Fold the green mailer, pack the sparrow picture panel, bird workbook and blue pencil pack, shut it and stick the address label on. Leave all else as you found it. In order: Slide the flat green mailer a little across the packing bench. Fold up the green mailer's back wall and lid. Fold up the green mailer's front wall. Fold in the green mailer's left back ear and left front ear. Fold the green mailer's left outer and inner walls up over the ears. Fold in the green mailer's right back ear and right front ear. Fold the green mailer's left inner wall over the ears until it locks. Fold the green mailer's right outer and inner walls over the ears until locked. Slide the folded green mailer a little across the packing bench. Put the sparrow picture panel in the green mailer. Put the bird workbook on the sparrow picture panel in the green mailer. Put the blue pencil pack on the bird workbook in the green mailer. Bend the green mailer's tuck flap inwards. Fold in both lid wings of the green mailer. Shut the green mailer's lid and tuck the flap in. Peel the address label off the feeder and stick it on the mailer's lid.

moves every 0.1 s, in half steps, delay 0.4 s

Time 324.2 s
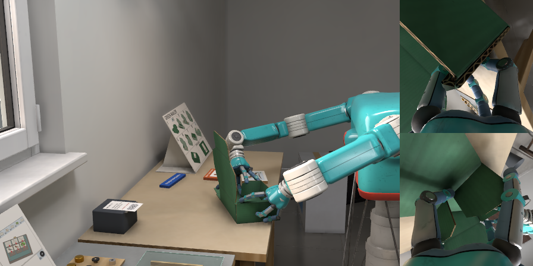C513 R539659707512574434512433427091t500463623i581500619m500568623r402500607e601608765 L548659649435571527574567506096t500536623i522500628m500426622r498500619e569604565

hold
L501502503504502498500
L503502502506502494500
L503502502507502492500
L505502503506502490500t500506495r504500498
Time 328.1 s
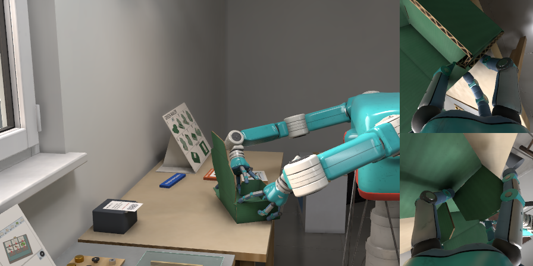C513 R539659707512574434512433427091t500463623i581500620m500568623r401500605e601608765 L549658650446578531583555508105t500540624i516500626m500422620r499500617e569600563

L509518500t500491499
Lt500487499
Lt500485498
Lt500487498m500523508
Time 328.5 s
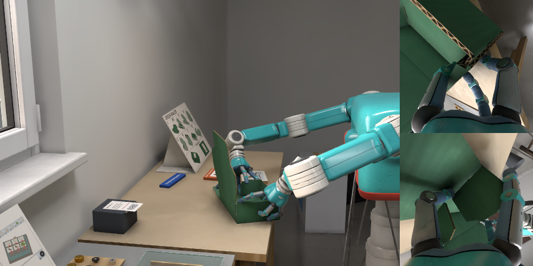C513 R539659707512574434512433427091t500463623i580500620m500568623r401500605e601608765 L549659650445578531583555508105t500539623i516500626m500421620r499500617e569601563

Lt500492498r509500493
Lt500498498
Ri508500495 L506516501
Ri515500489
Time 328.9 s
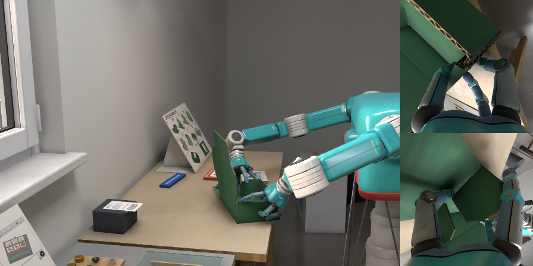C513 R539659707512574434512433427091t500463623i580500620m500568623r401500605e601608765 L549659650445578531583555508098t500532623i516500626m500420619r499500616e569601563

Ri516500488 Lt500513502
Ri512500490 Lt500519502
Ri501500499 Lt500523502
Ri496500504 Lt500513501
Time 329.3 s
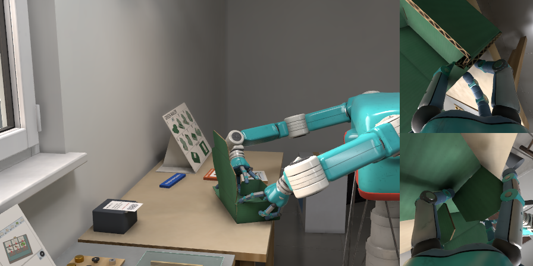C513 R539659707512574434512433427091t500463623i581500619m500568623r401500605e601608765 L549659650445578531583555508095t500528622i517500626m500420619r499500616e569601563

Ri494500505 Lt500498501
Lt500490500
hold
hold
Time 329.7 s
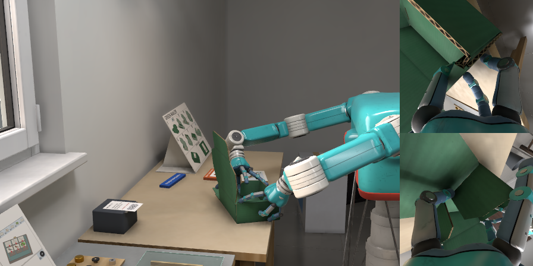C513 R539659707512574434512433427091t500463623i596500608m500568623r400500605e601608765 L549659650445578531583555508109t500542624i516500626m500420619r499500616e569601563

Lt500496500
Lt500498500
hold
Lt500499500m500523508r509499492
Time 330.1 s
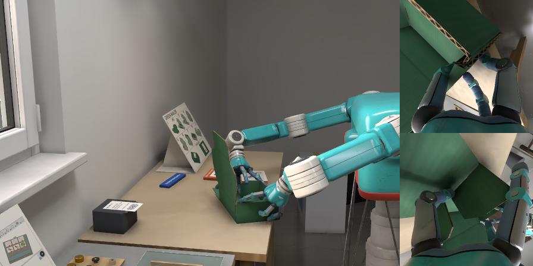C513 R539659707512574434512433427091t500463623i590500613m500568623r400500605e601608765 L550659650446578531583555508105t500538624i516500626m500420619r499500616e569601563

Lt500500501i488499494r509499492
R496498500
R491498500
R489496499500498500500
R489496499500496500500
R490496497500496500500
R494496494500494500500
R498496495
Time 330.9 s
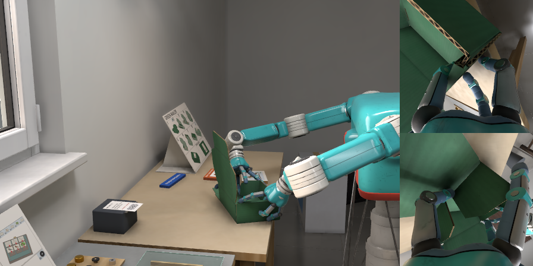C513 R538659707512574434512433427091t500463623i590500613m500568623r400500605e600608764 L550659650446578531583555508104t500537625i517500626m500419619r500500615e569601563

Ri498500502
Ri497500503
R498498499i495500504
Ri493500505
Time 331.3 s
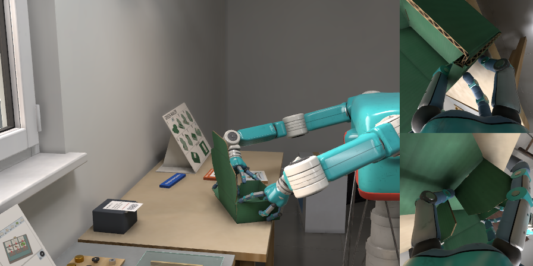C513 R537658707514574434515433427091t500463623i591500613m500568623r400500605e598607759 L550659650446578531583555508104t500537625i517500626m500419619r500500615e569601563

R499498497i497500502 Lr509500492
Ri499500500
Ri501500498
Ri500500499r509500508
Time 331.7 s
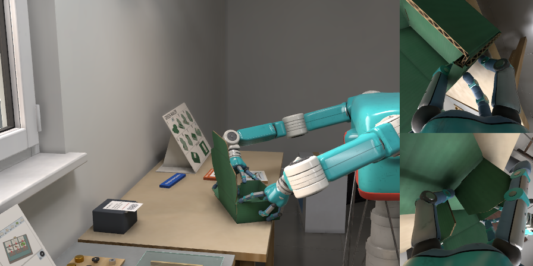C513 R537658707515574435515433427091t500463623i592500612m500568623r400500605e598607759 L550659650446578531583555508104t500537625i517500626m500419619r500500615e569601563

Ri493500505r513500511
Ri487500509r514500511
Rr514500510
Ri485500509r510500507
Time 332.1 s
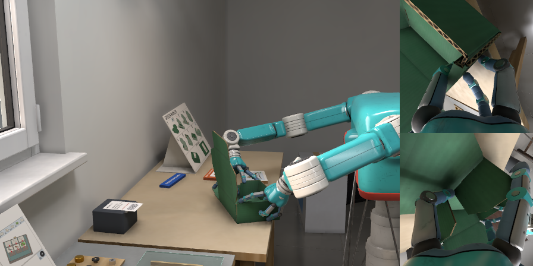C513 R536658706515574435515433427091t500463623i591500612m500568623r400500605e598607759 L549659650446578531583555508105t500537625i517500626m500419619r500500615e569601563

R504502493501498498500i482500509r506500504
Ri481500509
Ri481500508
hold
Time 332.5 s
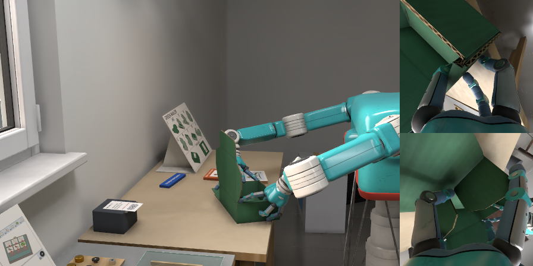C513 R536658707513574434515433427091t500463623i586500616m500568623r411500615e598606759 L549659650446578531583555508104t500537625i517500626m500419619r500500614e569601563

hold
Ri506500496r496500497
Ri509500494r495500496
Ri511500492r494500495
Ri508500495r495500496
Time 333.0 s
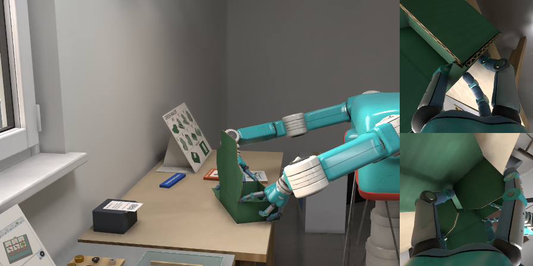C513 R536658707514574435514433427091t500463623i581500619m500568623r412500615e598606759 L550659650446578531583555508104t500537625i517500626m500419619r500500614e569601563

Ri501500500r497500498
Ri496500503r501500501
Ri495500504r505500504
Rr509500507
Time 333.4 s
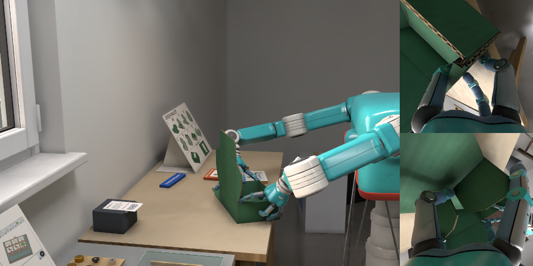C513 R536658707514574435515433427091t500463623i590500613m500568623r408500612e598606759 L549659650446578531583555508104t500537625i517500626m500419619r500500614e569601563

Rr512500509
Rr509500507
hold
Rr510500507
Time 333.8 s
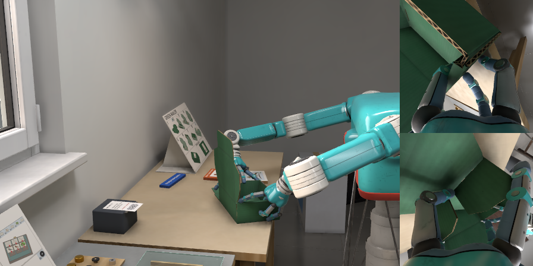C513 R536658707514574435515433427091t500463623i592500612m500568623r406500611e598607759 L549659650446578531583555508104t500537625i517500626m500419619r500500614e569601563

hold
hold
L506518497
hold
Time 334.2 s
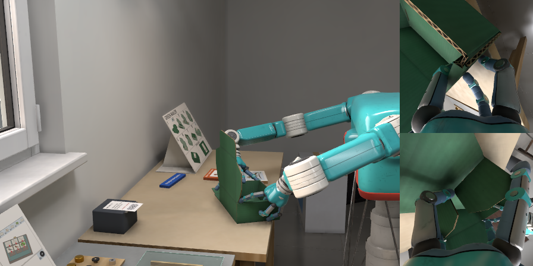C513 R536658707514574435514433427091t500463623i592500612m500568623r410500614e598606759 L549659650446578531583555508104t500537625i517500626m500419619r500500614e569601563

L505520498
hold
hold
Ri495500503r499500500
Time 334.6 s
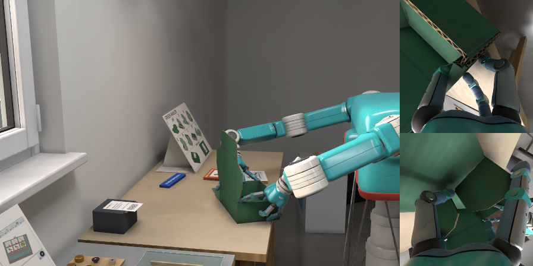C513 R536658707513574435514433427091t500463623i592500612m500568623r412500615e598606759 L549659650446578531583555508104t500537625i517500626m500419619r500500614e569601563

Ri491500506
hold
Rr502500502
Rr504500503
Rr506500505
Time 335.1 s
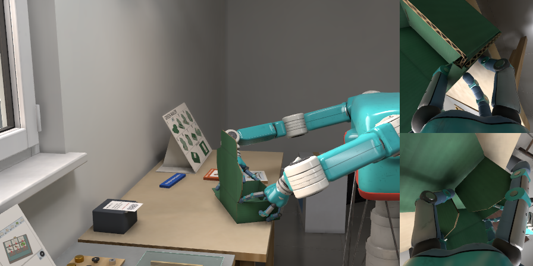C513 R536658707513574435514433427091t500463623i591500613m500568623r411500615e598606759 L549659650445578531583555508105t500537625i517500626m500419619r500500614e569601563

Rr508500506
hold
hold
Rr501500501 L508520498501500487500
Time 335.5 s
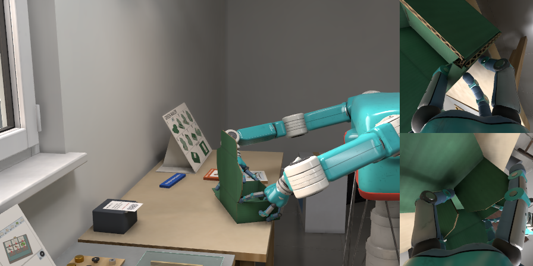C513 R536658707514574435514433427091t500463623i588500615m500568623r410500614e598606759 L549659650445578531583555508105t500537625i517500626m500419619r500500614e569601563

Rr501500501 L510518499503500483500
L510518499503500483500
L510518499503500483500
Rr504500503
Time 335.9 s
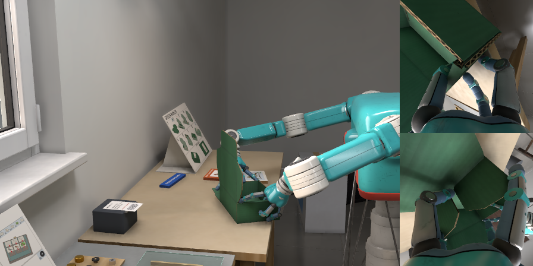C513 R536658707514574435514433427091t500463623i587500615m500568623r412500615e598606759 L549659650446578531583555508105t500537625i517500626m500419619r500500614e569601563

Rr505500504 Lr509500492
hold
hold
Ri500500501r491500492
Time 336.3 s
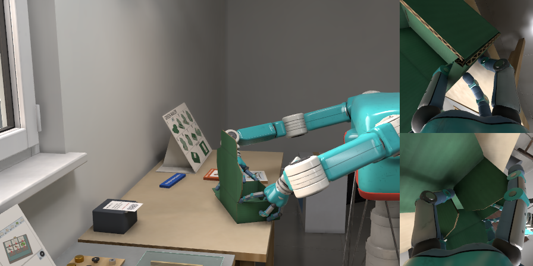C513 R536658707514574435514433427091t500463623i587500616m500568623r411500615e598606759 L550659650447579532584553508106t500537625i517500626m500418618r500500614e569601563

Rr487500488
Ri499500500r485500486
Rr494500495 L509518500
Rr502500502
Ri499500501r506500506
hold
Rr502500502
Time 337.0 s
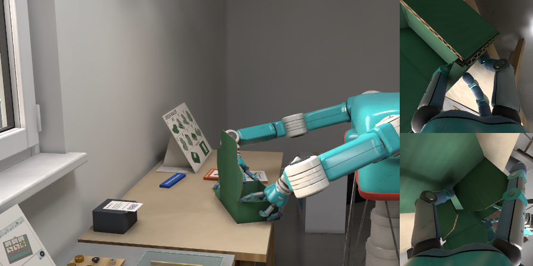C513 R537658707515574435515433427091t500463623i589500614m500568623r401500606e598606759 L550659650447579532584553508106t500537625i517500626m500418618r500500614e569601563

hold
hold
L507516499500500488500
L504512498498500495500
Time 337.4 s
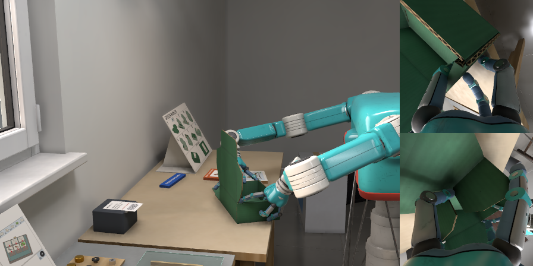C513 R537658706515574435515433427091t500463623i589500615m500568623r405500609e598606759 L550659650447579532584553508106t500537625i517500626m500418618r500500613e569601563

L501510498499500497500
L499508497498500499500
Lm500522508
Li487500494
hold
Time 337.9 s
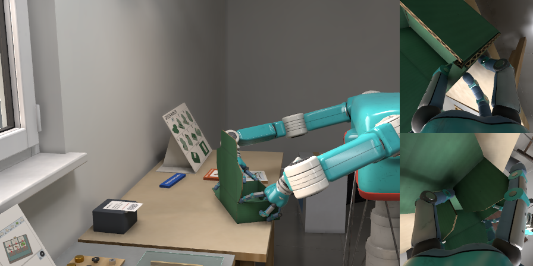C513 R537658706515574435515433427091t500463623i589500615m500568623r405500610e598606759 L550659650446578531583555508105t500537625i517500626m500419618r500500613e569601563

L499508497500500496500m500520507
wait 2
Li504500500r494500506
Li507500500r491500507
Li510500500r489500508
Lr493500505
Lt500499500i500500501r499500501
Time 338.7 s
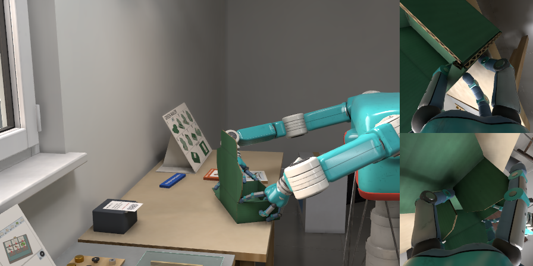C513 R537658706515574435515433427091t500463623i589500614m500568623r405500610e598607759 L549659650444577531582556508104t500537625i517500626m500420619r500500613e569602563

Li496500500r502500499
Li495500500
Li496500500r502500499
Li498500500
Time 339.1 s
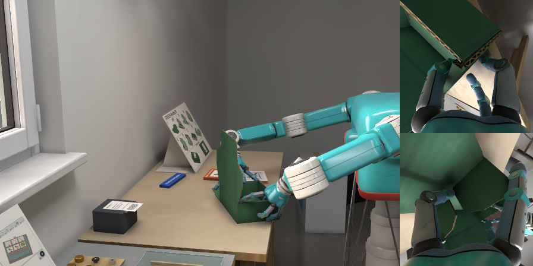C513 R536658706515574435515433427091t500463623i589500615m500568623r405500610e598607759 L549659650444577531582557507103t500538625i526500626m500421619r490500621e569602563

hold
hold
L501506498498500496500
L499504497498500499500
L499502497497500501500
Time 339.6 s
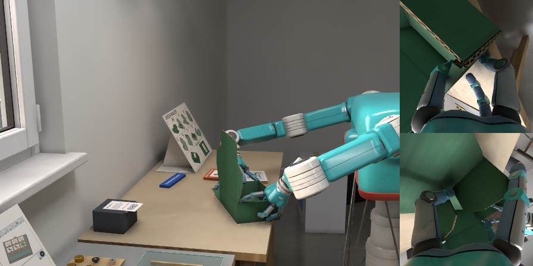C513 R536658706515574435515433427091t500463623i589500615m500568623r405500610e598606759 L549659650444577531582557507103t500538625i521500626m500421619r493500620e569602563

L500502496497500501500m499517506
hold
L504504498m500515505
hold
Lm500515505
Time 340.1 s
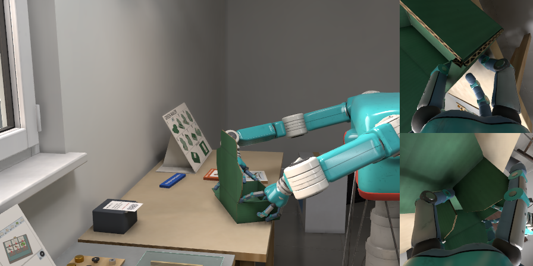C513 R536658706515574435515433427091t500463623i589500615m500568623r405500610e598607759 L549658650442576531581558507100t500538625i521500626m500424621r493500619e569602563

Lm500494497
Lm500489494
Lm500485491
Lm500486491
Li499500500m500498499
Lm500507504
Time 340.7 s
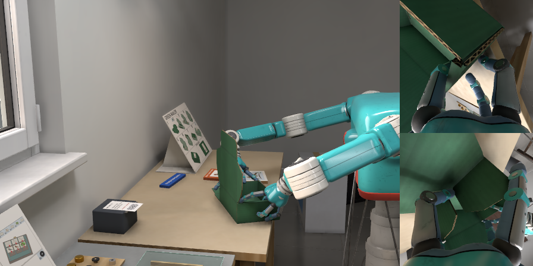C513 R536658706515574435515433427091t500463623i589500615m500568623r405500610e598607759 L549659650442576530581559506101t500537625i521500626m500422620r493500619e569602563

Li498500499m500511506
Lm500507504
hold
hold
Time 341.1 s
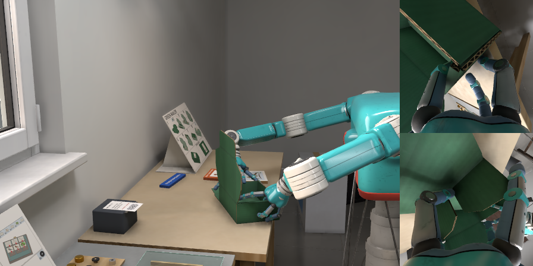C513 R536658706515574435515433427091t500463623i588500615m500568623r405500610e598607759 L549659650443576530581558506111t500536625i520500626m500411614r493500619e569602563

L500496500i501500500
hold
Li501500501
L502496501
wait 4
L502496501
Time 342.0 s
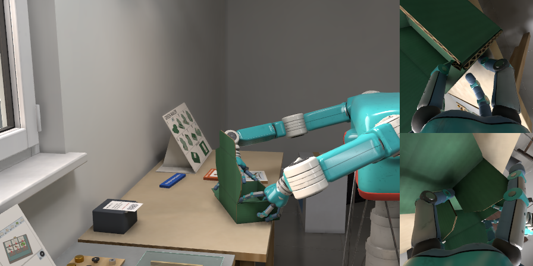C513 R536658706515574435515433427091t500463623i588500615m500568623r405500610e598607759 L549659650443577530581558506104t500537625i521500627m500420619r493500619e569602564

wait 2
Li487500497m500503502r509500497
hold
Li487500497m500502502
Li485500495m500503502r506500497
Lm500504503r509500494
Lm500505503r513500491
Lm500506504r515500489
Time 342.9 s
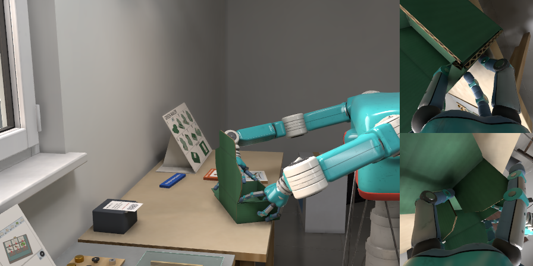C513 R536658706515574435515433427091t500463623i588500615m500568623r405500610e598606759 L549659650443577530581558506103t500537625i516500626m500421620r498500619e569602564

Lm500507503r515500488
Lm500506502
hold
hold
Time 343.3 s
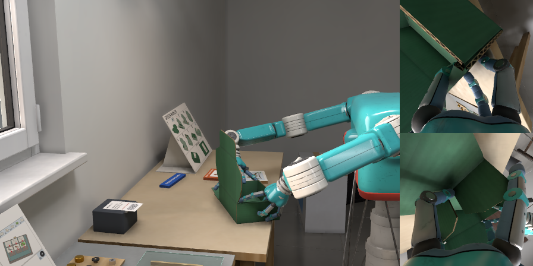C513 R536658706515574435515433427091t500463623i588500615m500568623r405500610e598606759 L549659650443577529581558506103t500537625i516500627m500421621r498500619e569602564

R507496499500504500500 L503498499503504499500
R516496500500508500500e517504535 L502498497503508499500
R528498500500514500500e527504554 L500498496502514501500m500501500r505500496e504482481
R537498500500518500500 L501498494500518500500r509500494
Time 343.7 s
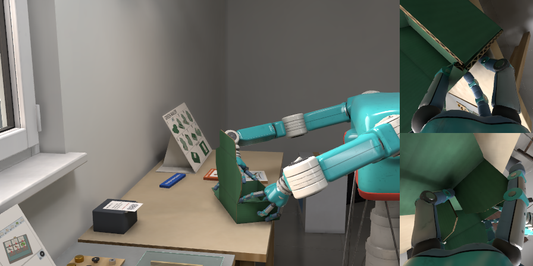C513 R536658706515574435515433427091t500463623i588500615m500568623r405500610e598607759 L549659650443577529581558506102t500538625i516500627m500422621r498500619e569602564

R544496500500522500500 L499498493501522498500m500502501r512500491
R548496497500524500500 L498498492503524499500m500503502r514500490
R550496496500524500500 L498498492502526501500r515500489
R550496496500524500500 L498498495500526500500m500505503r515500488
